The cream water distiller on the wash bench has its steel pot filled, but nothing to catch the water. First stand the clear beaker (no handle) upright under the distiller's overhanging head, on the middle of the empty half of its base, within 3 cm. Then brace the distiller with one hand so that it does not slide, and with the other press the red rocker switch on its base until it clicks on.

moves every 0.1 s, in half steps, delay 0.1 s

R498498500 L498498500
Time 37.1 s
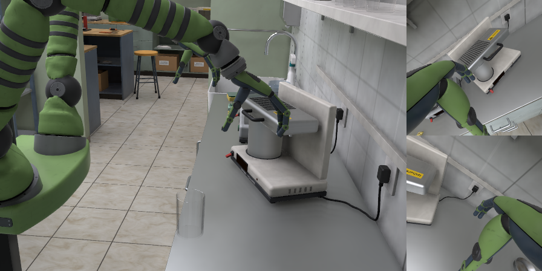C520 R535584501500600500600500491118t515472641i523610644m506610644e420504476 L496579613500600500400500509118t515527641i523390644m506390644e383495640

R493502495505502497500 L498498500
R488506488511504493500
R479512477520508489500
R472516470526510486500
R465524463533512482500
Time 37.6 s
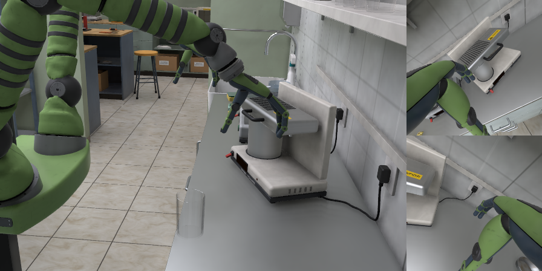C520 R534585500503600504599498489118t515472641i523610644m506610644e418503474 L497579613500600500400500509118t515527641i523390644m506390644e383495640

R459528460537514479500
R454534455540514477500
R450536453542514476500
R448540452544514474500
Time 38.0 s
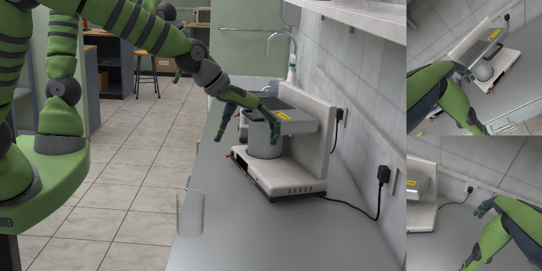C520 R529590494516596524597489480118t515472641i523610644m506610644e408500466 L496579613500600500400500509118t515527641i523390644m506390644e383495640

R446544452546512474500
R444548452546512474500
R442550449546510474500
R440554451546508474500
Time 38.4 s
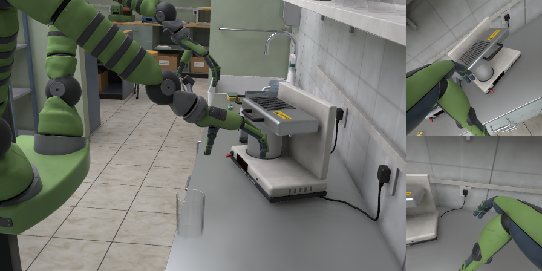C520 R523595488529586542594482471118t515472641i523610644m506610644e404500460 L496579613500600500400500509118t515527641i523390644m506390644e383495640

R436558451546506474500
R432564450548502476500e530530456
R428570450548500476500e547542452
R422578449549496479500e565556442
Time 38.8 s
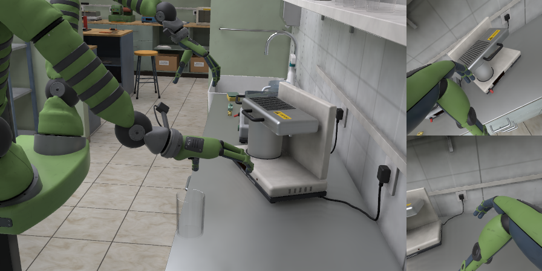C520 R513605480543566562589477461118t515472641i523610644m506610644e406504450 L496579613500600500400500509118t515527641i523390644m506390644e383496640

R414586448549492481500
R412592449546486486500
R414592453541482494500
R421584461535478499500
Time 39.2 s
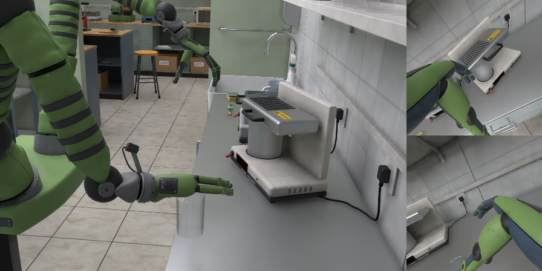C520 R501617473546544577589478460118t515472641i523610644m506610644e418516439 L497579612500600500400500509118t515527641i523390644m506390644e383495640

R432574468528478504500
R445560476521480507500
R458546484513484508500
R473530490507490507500
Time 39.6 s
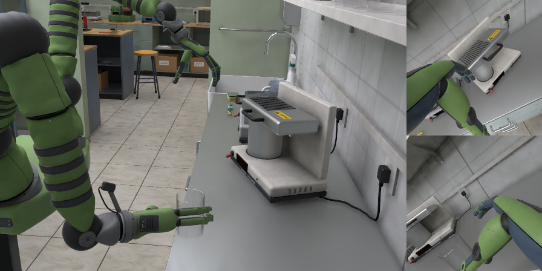C520 R491627469537533587593484466118t515472641i523610644m506610644e423525432 L496579612500600500400500509118t515527641i523390644m506390644e383495640

R484516496503494505500
hold
hold
hold
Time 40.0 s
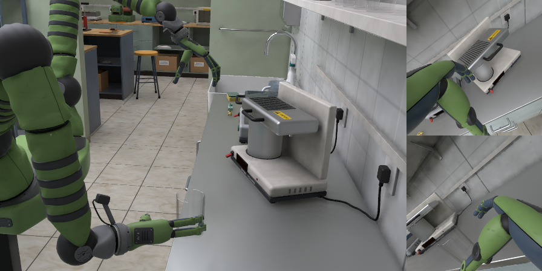C520 R487631468532531589595488470118t515472641i523610644m506610644e424529430 L496579612500600500400500509118t515527641i523390644m506390644e383495640

hold
hold
R498496502
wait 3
R499498504t500501500
R504502517t500504502i500495500m500495500
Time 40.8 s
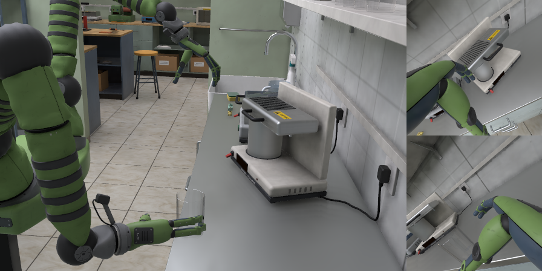C520 R487631468532531589595488470118t515472641i523610644m506610644e424529430 L496579612500600500400500509118t515527641i523390644m506390644e383495640

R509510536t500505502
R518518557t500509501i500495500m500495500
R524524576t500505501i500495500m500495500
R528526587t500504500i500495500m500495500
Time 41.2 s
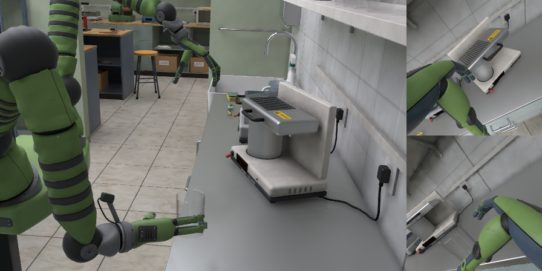C520 R489633474532531589595488470109t515481643i523604644m506605644e426530431 L496579612500600500400500509118t515527641i523390644m506390644e383495640

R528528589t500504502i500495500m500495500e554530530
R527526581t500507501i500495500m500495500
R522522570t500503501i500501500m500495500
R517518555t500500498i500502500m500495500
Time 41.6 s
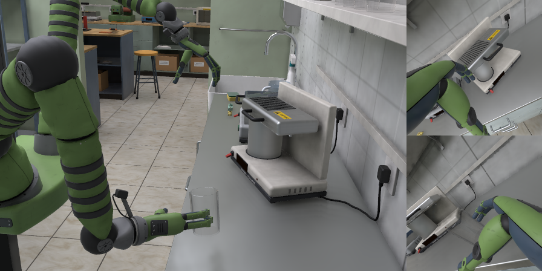C520 R494637487532531590595488470096t516487645i523598644m506598644e434534434 L497579612500600500400500509118t515527641i523390644m506390644e383495640

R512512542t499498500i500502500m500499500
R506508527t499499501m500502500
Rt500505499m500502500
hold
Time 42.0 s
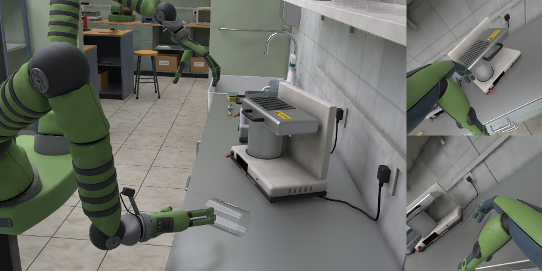C520 R496639493532531589595488470099t515485645i523601644m506597644e438537437 L496579613500600500400500509118t515527641i523390644m506390644e383496640

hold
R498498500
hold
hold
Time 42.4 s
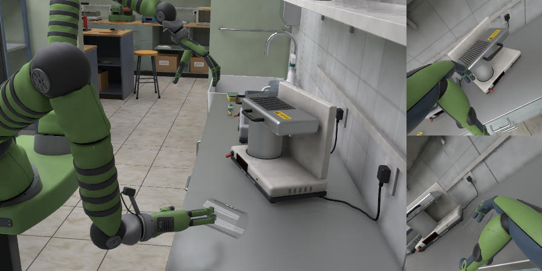C520 R496640494532531589595488470093t515490643i523601644m506597644e439537437 L496579613500600500400500509118t515527641i523390644m506390644e383496640

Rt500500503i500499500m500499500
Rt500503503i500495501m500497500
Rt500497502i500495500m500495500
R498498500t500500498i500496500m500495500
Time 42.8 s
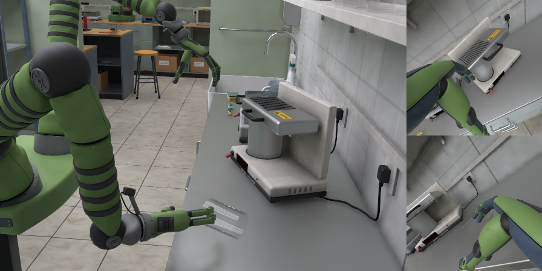C520 R496640494532531589595488470090t515491646i523597644m506594644e439537437 L496579613500600500400500509118t515527641i523390644m506390644e383496640

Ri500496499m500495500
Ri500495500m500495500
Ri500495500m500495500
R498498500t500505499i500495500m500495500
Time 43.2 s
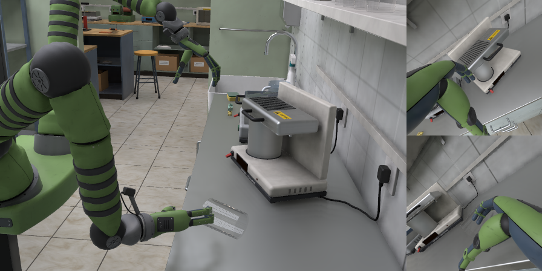C520 R496639493532531589595488470087t515488644i523592644m506588644e439537437 L496579613500600500400500509118t515527641i523390644m506390644e383496640

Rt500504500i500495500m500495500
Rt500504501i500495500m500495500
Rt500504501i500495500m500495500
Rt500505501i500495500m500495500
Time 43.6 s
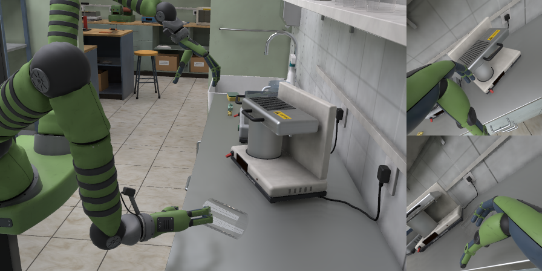C520 R496639493532531589595488470075t515493644i523585644m506582644e439537437 L496579613500600500400500509118t515527641i523390644m506390644e383496640

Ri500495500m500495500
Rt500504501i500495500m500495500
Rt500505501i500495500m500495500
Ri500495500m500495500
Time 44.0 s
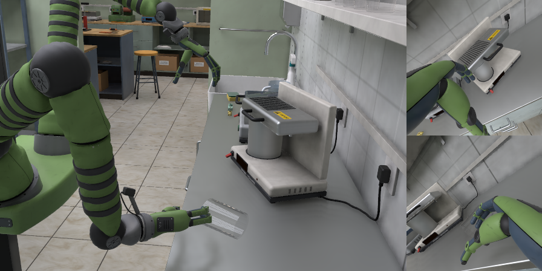C520 R496639493532531589595488470064t515499645i523579644m506576644e439537437 L496579613500600500400500509118t515527641i523390644m506390644e383496640

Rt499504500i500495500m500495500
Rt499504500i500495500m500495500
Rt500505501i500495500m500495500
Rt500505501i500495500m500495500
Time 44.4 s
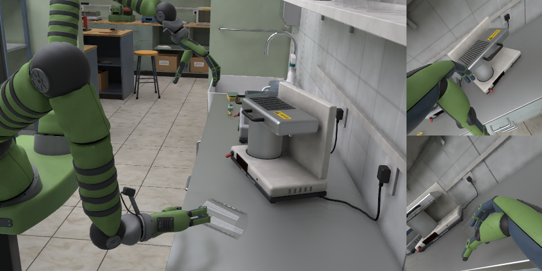C520 R496639493532531589595488470051t515505646i523573644m506569644e439537437 L496579613500600500400500509118t515527641i523390644m506390644e383496640

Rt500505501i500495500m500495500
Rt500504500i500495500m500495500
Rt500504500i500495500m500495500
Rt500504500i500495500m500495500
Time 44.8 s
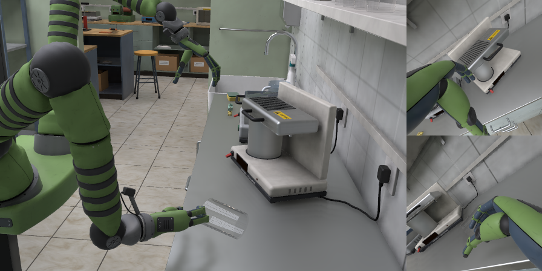C520 R496639493532531589595488470038t515511646i523565644m506562644e439537437 L496579613500600500400500509118t515527641i523390644m506390644e383496640

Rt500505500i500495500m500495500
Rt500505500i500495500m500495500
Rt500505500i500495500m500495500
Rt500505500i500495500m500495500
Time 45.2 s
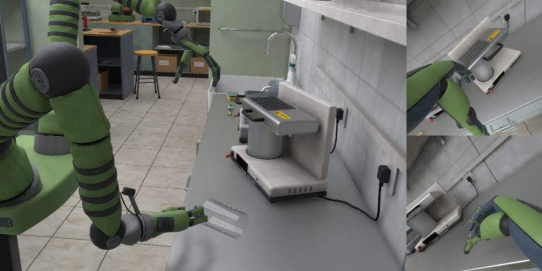C520 R496639493532531589595488470025t515517647i523559644m506555644e439537437 L496579613500600500400500509118t515527641i523390644m506390644e383496640

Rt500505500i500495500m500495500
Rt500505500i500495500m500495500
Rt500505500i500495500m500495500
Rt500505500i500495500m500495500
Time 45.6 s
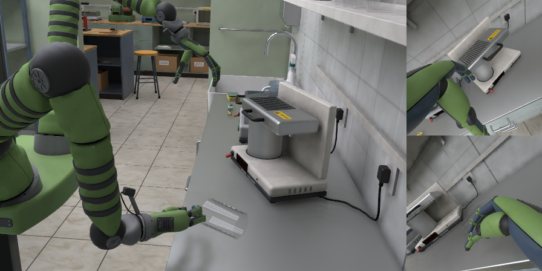C520 R496639493532531589595488470012t515523647i523552644m506549644e439537437 L496579613500600500400500509118t515527641i523390644m506390644e383496640

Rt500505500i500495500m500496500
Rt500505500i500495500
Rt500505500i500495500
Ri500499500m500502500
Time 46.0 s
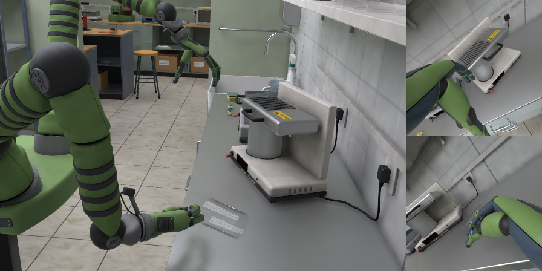C520 R496639493532531589595488470001t515529647i523546644m506545644e439537437 L496579613500600500400500509118t515527641i523390644m506390644e383496640

R498486500t500496500i500511500m500512500
R498464500t499489500i500517500m500517500
R500440502496496497500t500484500i500519500m500517500
R504424503488492496500t500482499i500518500m500516500
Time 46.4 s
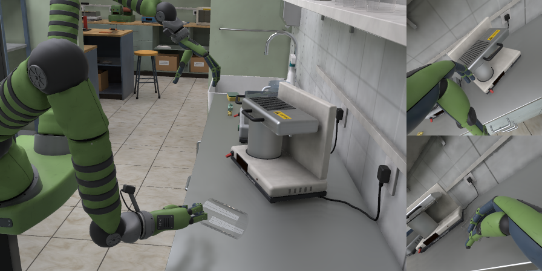C520 R496635493532531589595488470026t515520647i523562644m506562644e436533438 L497579612500600500400500509118t515527641i523390644m506390644e383496640

R507426505477486493500t500482499i500517500m500517500
R511438508467480491500t500482498i500517500m500518500
R515452508461476488500t500482497i500517500m500518500
R515464508457474488500t500483499i500517500m500518500
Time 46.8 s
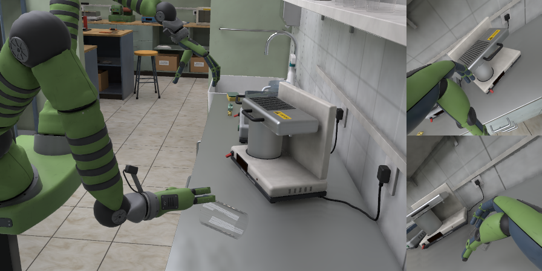C520 R497627494526541587596482479066t515500645i523581644m506581644e429524441 L496579613500600500400500509118t515527641i523390644m506390644e383496640

R515470508455474488500t500484499i500517500m500517500
R515474510455474488500t501487499i500517500m500517500
R514476512455474488500t500483496i500515500m500515500
R516478512456474486500t500489496
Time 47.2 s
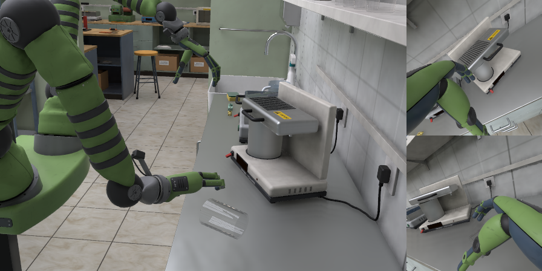C520 R499623495518559579596473498108t516481644i523604644m506604644e424517445 L496579613500600500400500509118t515527641i523390644m506390644e383496640

R516480512456474486500
R514482512455474488500
R514482512455474488500
R514484512455474488500t500500501
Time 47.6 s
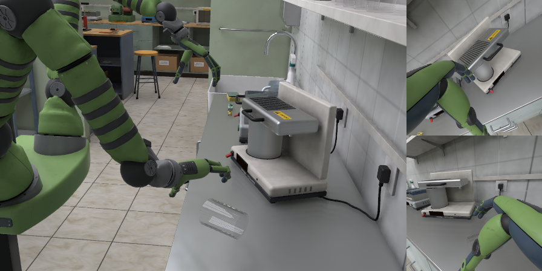C520 R502621496512577562592469522118t515472640i523611644m506611644e419511451 L496579613500600500400500509118t515527641i523390644m506390644e383496640

R514486514456474486500
R514488514456474486500
R512488514455474488500
R512488514455474488500
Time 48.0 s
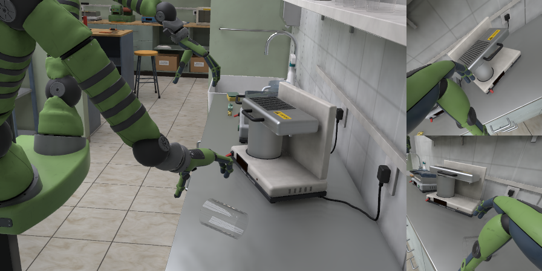C520 R504620497510590543586470542118t515472641i523611644m506611644e417508455 L496579613500600500400500509118t515527641i523390644m506390644e383496640

R512490514455472488500
R512492514455474488500
R512494516455474488500
R512494516456474486500
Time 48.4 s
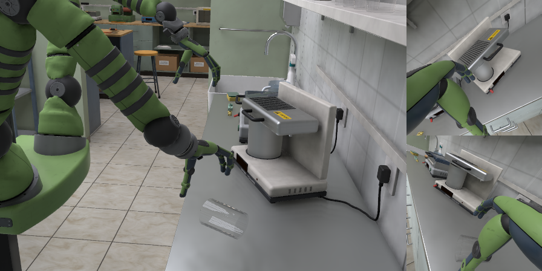C520 R506620498510596525578477558118t515472641i523611644m506611644e416506458 L496579613500600500400500509118t515527641i523390644m506390644e383496640

R512496516456474486500
R510498516458474486500
R510500516457474488500
R510500514459476488500
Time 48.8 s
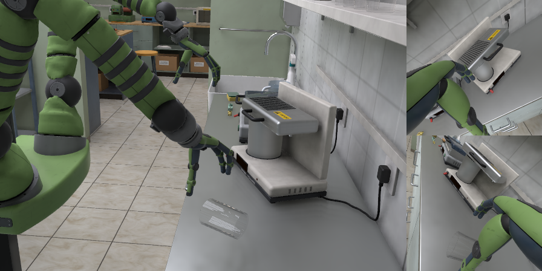C520 R509620500515599504567487573118t515472641i523611644m506611644e416504463 L496579613500600500400500509118t515527641i523390644m506390644e383496640

R509500511465478489500
R507502509471482492500
R503502506477486493500
R501502506480490495500
